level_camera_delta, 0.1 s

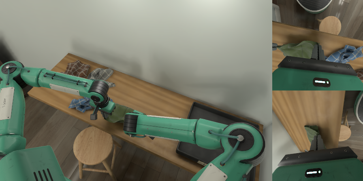R -1 840 420, 5 89 45, -39 43 -82, 3. L -154 836 464, 0 100 0, -91 0 41, 2. Base. Camera 927, 0 80 60, 100 0 0

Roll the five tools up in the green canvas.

R498523496505501495501 L499524496500500500501 B500500500
